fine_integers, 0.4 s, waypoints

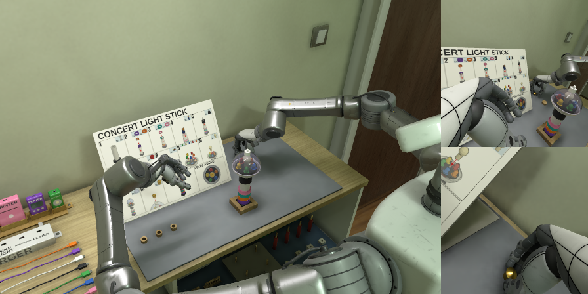R 796 -154 25, 5 0 -100, 99 10 5, 14, tips 16 33 134, 26 65 135, 6 63 136, -11 43 71. L 622 216 215, -29 -65 -71, -91 41 0, 29, tips 15 -28 134, 26 -73 135, 6 -73 135, -11 -44 71. Base. Camera -137 686 986, 64 -50 -59, -60 -80 3
79561,-15364,2527,20834,23026,599,1442,1569,3325,13434,2560,6501,13546,645,6272,13586,-1057,4338,7130,62170,21564,21476,13213,-20377,5507,2913,1490,-2810,13383,2612,-7339,13545,644,-7347,13488,-1075,-4359,7092,0,0,0

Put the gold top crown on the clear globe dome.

79577,-15372,2497,20833,23021,599,0,1654,4441,13140,2480,6051,13473,644,5790,13376,-1057,4338,6830,62195,21581,21446,13215,-20373,5502,2941,1460,-2825,13380,2614,-7334,13546,642,-7345,13492,-1073,-4359,7102,-2,-3,-2
